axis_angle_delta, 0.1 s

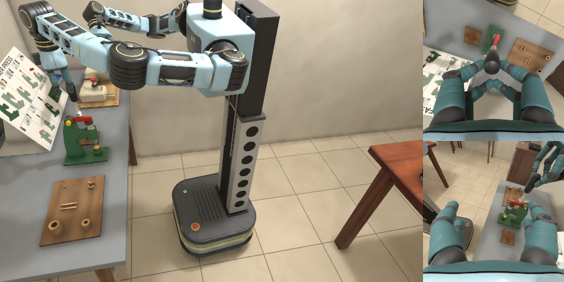R 421 -142 1102, -7 89 -46, 98 16 15, 112, tips 19 -66 131, 19 66 131, -19 66 131, -19 -66 131. L 552 33 1093, 0 0 -100, -24 97 0, 19, tips 18 15 131, 19 -20 131, -19 -5 127, -19 5 127. Base. Camera 352 908 1574, -25 -71 -66, -95 30 4

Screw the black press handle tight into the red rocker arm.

right position: 0.0 0.0 0.0
left position: 0.1 -0.3 0.0; rotation: 0.01 0.01 -1.00 9.0; gripper: 0.4; thumb: 0.0 -2.5 -1.3; index: 0.0 3.9 -2.3; middle: 0.0 2.3 -1.5; ring: 0.0 -2.3 -1.5
base: 0.0 0.0 0.0
